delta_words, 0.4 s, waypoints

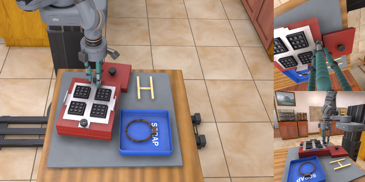R -126 941 944, 0 100 -1, -39 1 92, 35. Base. Camera 1895, 3 73 68, 100 -5 0

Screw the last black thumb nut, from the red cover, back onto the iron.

R right 0 ccw 51 B500500500
